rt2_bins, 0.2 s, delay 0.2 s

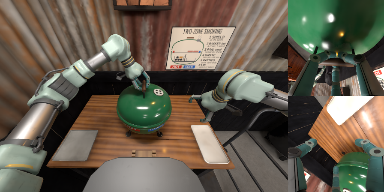R 455 -304 265, 41 -9 -91, -27 94 -21, 109, tips 0 -63 147, 54 31 146, -54 31 147. L 564 0 324, 1 -45 -89, 82 52 -25, 10, tips 0 14 146, 10 -2 144, -12 -8 147. Base. Head 0 40. Camera 113 -1 641, 76 0 -65, 0 -100 0

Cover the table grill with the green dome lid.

0 128 128 128 128 128 128 59 128 128 128 128 128 128 128 128 128 128 128 128 128 128 128 224 128 131 127 130 127 128 126 127 128 128 128 128 128 128
